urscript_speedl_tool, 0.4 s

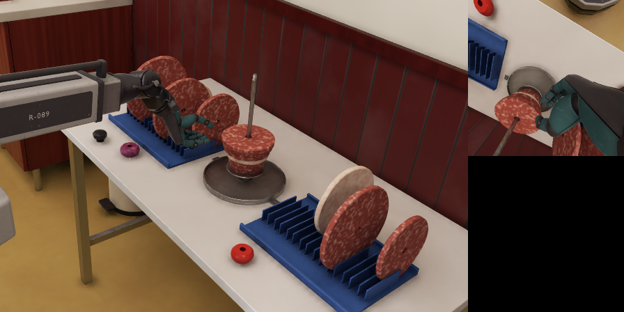R -20 715 1296, 88 24 42, -21 97 -12, 28, tips 15 26 122, 21 69 123, 4 69 123, -13 69 120, -28 71 108. Base. Camera 886, 4 52 86, 100 -7 0

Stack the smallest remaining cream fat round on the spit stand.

speedl(in_tool([-0.209, -0.090, -0.036, -0.34, 0.44, 0.73]), a=5)
rq_move(179)
set_thumb([0.000, 0.000, 0.000])
set_index([0.000, 0.000, 0.000])
set_middle([0.000, 0.000, 0.000])
set_ring([0.000, 0.000, 0.000])
set_little([0.000, 0.000, 0.000])
set_base([0.000, 0.000, 0.000])
